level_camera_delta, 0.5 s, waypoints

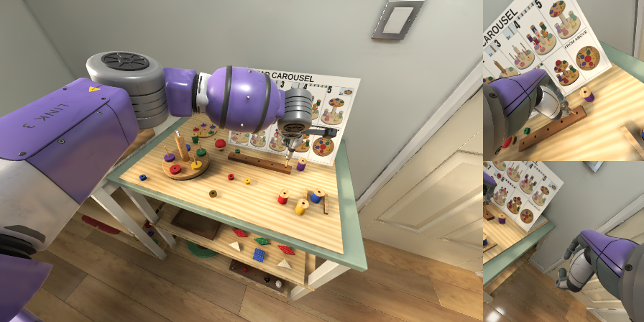R 466 205 199, 0 100 0, 17 0 99, 12, tips 17 28 106, 18 66 108, 6 43 74, -10 40 66. L 158 347 405, 0 100 1, -33 1 -94, 0, tips 15 -34 124, 17 -51 126, 7 -44 71, -10 -40 63. Base. Head 20 43. Camera 436, 0 68 73, 100 0 0

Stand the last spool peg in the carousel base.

R500500500500500500501t500500500i499500500m500500500r500500500 L473481482500489500501t500496499i500499499m500500500r500500500 B500500500
